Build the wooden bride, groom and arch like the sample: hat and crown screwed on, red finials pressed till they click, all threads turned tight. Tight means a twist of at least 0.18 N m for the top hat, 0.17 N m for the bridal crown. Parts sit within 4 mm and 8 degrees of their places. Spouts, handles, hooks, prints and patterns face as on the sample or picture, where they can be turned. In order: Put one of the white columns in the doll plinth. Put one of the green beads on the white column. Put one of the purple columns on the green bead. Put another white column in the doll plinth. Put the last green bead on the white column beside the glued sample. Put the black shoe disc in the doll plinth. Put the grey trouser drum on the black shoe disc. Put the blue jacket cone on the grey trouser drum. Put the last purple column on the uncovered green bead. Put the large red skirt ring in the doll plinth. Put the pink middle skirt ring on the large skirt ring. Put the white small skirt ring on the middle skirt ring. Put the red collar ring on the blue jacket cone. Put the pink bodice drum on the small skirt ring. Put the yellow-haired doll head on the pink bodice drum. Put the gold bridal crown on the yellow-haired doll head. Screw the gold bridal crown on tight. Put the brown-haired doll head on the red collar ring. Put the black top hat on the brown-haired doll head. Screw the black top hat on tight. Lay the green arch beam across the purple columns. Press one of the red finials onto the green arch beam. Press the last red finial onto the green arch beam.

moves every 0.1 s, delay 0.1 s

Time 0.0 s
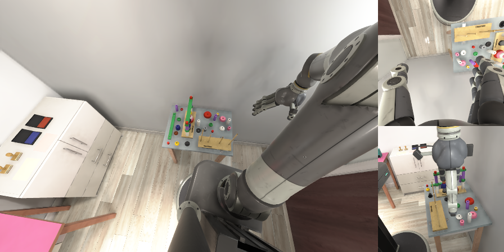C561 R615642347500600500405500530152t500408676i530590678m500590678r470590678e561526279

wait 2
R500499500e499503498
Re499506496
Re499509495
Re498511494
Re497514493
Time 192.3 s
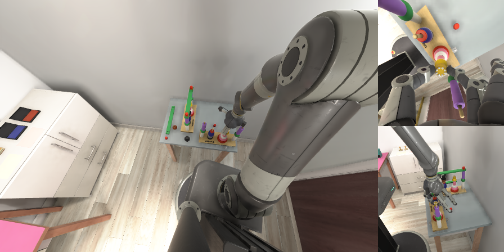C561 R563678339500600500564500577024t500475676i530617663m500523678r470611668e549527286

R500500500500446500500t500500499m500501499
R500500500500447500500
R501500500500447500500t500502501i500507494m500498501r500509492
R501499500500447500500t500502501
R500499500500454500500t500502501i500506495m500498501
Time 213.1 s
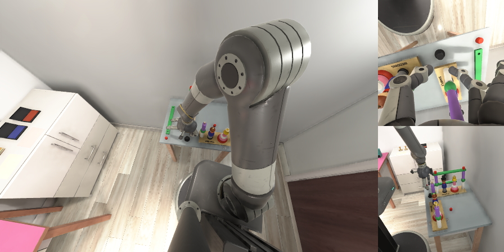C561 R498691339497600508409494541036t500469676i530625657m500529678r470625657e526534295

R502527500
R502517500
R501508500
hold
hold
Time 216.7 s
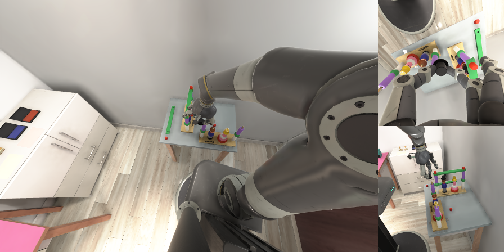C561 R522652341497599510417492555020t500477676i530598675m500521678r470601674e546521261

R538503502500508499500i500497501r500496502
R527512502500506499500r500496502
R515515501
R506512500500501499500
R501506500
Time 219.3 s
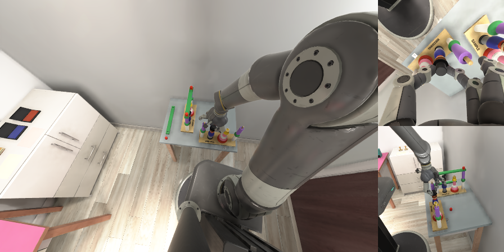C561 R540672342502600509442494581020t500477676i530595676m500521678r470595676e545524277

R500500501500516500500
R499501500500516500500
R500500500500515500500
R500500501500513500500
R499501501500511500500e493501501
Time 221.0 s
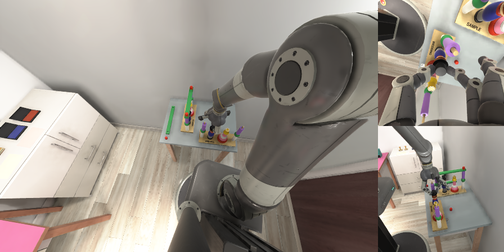C561 R540673342504600505486496599024t500475676i530595676m500523678r470595676e542525279

R500501501497507503500t500497500
R500501500498505502500t500497500
R500501500499501501500i500504498r500504498
R500500500499485501500i500515492m500501500r500516491
R501500500500469500500t500501500i500517491m500499500r500517491
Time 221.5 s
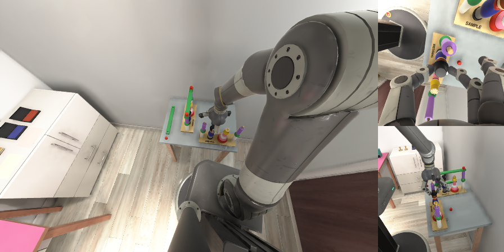C561 R540673342500600500491500600031t500471676i530597675m500526678r470596676e542526282

R501500500500462500500i500516490m500499500r500516490
R500500500500461500500t500505500i500518486m500496500r500518487
R500500500500462500500t500505499i500513490m500494499r500513490
R501500500500468500500t500514495i500504497m500480493r500504497
R500499500500500500500t500504499i500503497m500495499r500503497
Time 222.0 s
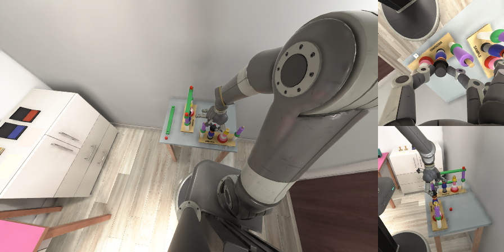C561 R540673342500600500428500569024t500474676i530622659m500522678r470623659e545526282

R500499500500535500500t500508497i500495504m500487495r500498501
R500499500500549500500t500513496i500492506m500479492r500494505
R500500500500551500500t500513496i500492506m500480492
R500499500500551500500i500492506r500492506
R500499500500551500500t500512496i500492505m500482493r500492506
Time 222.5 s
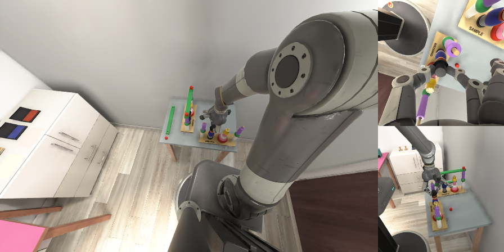C561 R540673342500600500489500599022t500476675i530614665m500522678r470617664e544526282

R500499500500551500500t500511497i500492505m500483494r500492506
R499499500500551500500t500510497i500492505m500484494r500492505
R499499500500551500500t500505499i500499501m500492498r500498501
R500499500500551500500t500499500i500505497m500500499r500504497
R500499500500527500500t500498500m500501500
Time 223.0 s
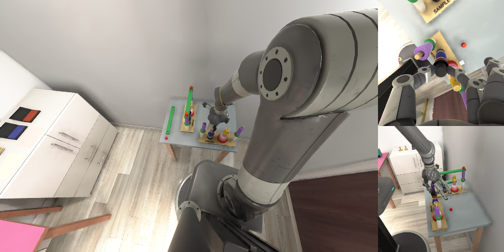C561 R540673342500600500577499564023t500476676i530606670m500522678r470607670e540526281

R500500501500485500500t500497500m500503500
R500500501500457500500t500497500m500503500
R500500500499450500500
R500500499499449500500e505499501
R500500499500449500500t500499500i500505497m500501500r500505496
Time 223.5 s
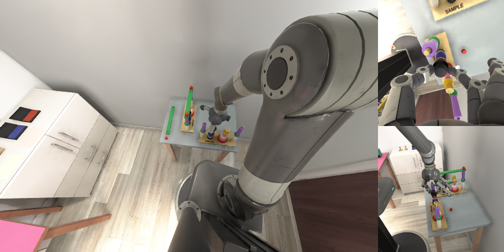C561 R540673342500600500531500595030t500472676i530611667m500526678r470613667e541526282

R501500500500449500500i500509494r500508494
R501500500500449500500i500510493r500509493
R500500500500449500500t500504500i500509493m500495500r500508493
R500500500500449500500t500505498i500504497m500493498r500504496
R500500500500456500500t500503500i500502498m500497500r500503497
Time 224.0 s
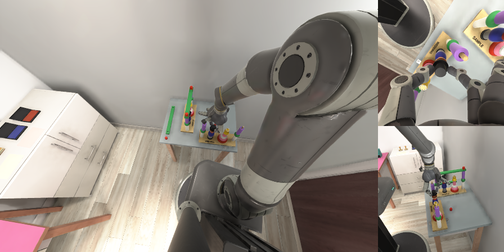C561 R540673342500600501445500583028t500473676i530623659m500524678r470622660e545526282

R500500500499493500500t500508498m500490497r500502498
R500500500499532500500t500514495i500496503m500479492r500499501
R500500500500549500500t500519492i500493506m500471487r500495504
R500500500500552500500t500516494i500492506m500477490r500492506
R500499500500551500500t500515495i500492506m500479492r500492506
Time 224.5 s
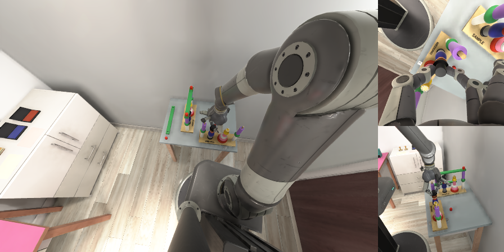C561 R540674342500600500469500595020t500476675i530619662m500520677r470617663e545526282

R500499500500551500500t500513496i500492506m500481493r500492506
R500499500500551500500i500492505m500482493r500492505
R499499500500551500500t500512496i500493505m500483494r500495503e489500498
R499499500500551500500t500506498i500499501m500492497r500500499
R499499500500551500500t500499500i500505497m500499500r500505497
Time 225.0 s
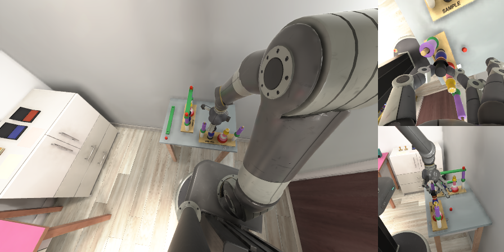C561 R540673342500600500563500578021t500476675i530608670m500521677r470606671e540526282

R499499500500539500500t500498500m500501500r500505497
R500499500500518500500t500497500m500502500
R500500500t500497500
Rm500501499
hold
R500500500500488500500
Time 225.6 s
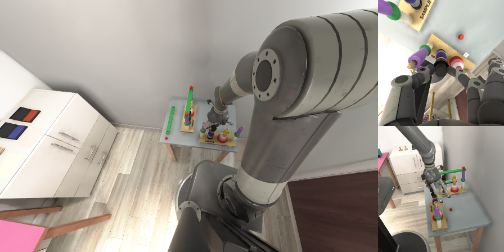C561 R540673342500600500591500542027t500473676i530613666m500524677r470611668e537526281

R501500499500467500500
R501500500500453500500
R500500500500449500500i500503497m500501501r500504497
R500500500500449500500t500499500i500507494m500502501r500508494
R500500500500449500500i500509493r500510492
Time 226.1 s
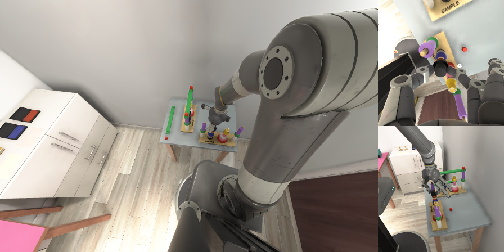C561 R540673342500600500548500588028t500472676i530614666m500524677r470612667e541526282

R500499500500450500500t500500501i500508494r500509493
R500499500500450500500t500501500i500505496r500506495
R500500500500449500500t500505500i500503498m500496500r500505496
R500501500500449500500t500505499i500501499m500493499r500502498
R501500500500456500500t500503500i500501499m500498500r500501499
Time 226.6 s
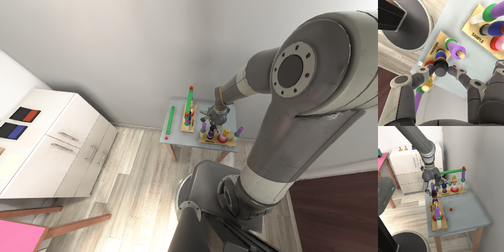C561 R540673342500600500454500589029t500472676i530624658m500525678r470623658e545526282

R501500500500493500500t500507498i500499501m500490497r500499500
R500500500500532500500t500514495i500496503m500481492r500494505
R499500500500549500500t500515494i500492506m500477490r500493506
R500500500500552500500t500515495i500491507m500479492r500492506
R500499500500552500500i500492506m500480493r500492506
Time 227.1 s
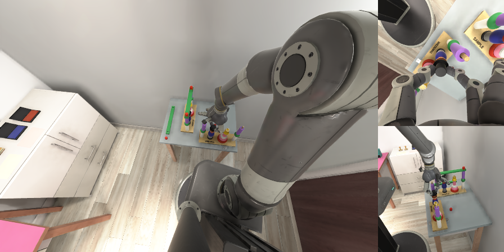C561 R541674342500600500460500592021t500476675i530619662m500521677r470620661e545526282

R499499500500551500500i500492505r500492506e490500499
R499499500500550500500t500513496i500492505m500481493r500492505
R499499500501551500500t500512496i500493505m500482494r500492505
R499499501501551500500t500506498i500499501m500491497r500499501
R500499501500551500500t500499500i500504497m500499500r500505497
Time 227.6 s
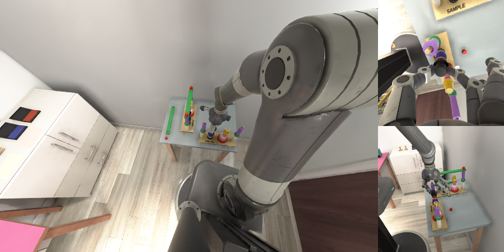C561 R540674342500600500555500583021t500476676i530607670m500521677r470608670e540526282

R500499501500527500500t500498500m500501500r500506496
R499499501500485500500t500497500m500503500
R500500500500457500500
R500500500500449500500
R500500499500449500500t500498500i500505497m500502500r500505497
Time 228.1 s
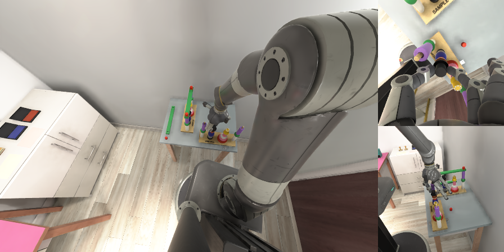C561 R540673342500600500565500576027t500473676i530611667m500524678r470613666e540526282

R500500500500449500500i500509494m500502500r500508494
R501500500500449500500t500499500i500510493m500501500r500509493
R501500500500449500500i500508494r500506495
R500500500499449500500t500505500i500505495m500496500r500506495
R500500500499449500500t500504499i500502498m500494499r500504496
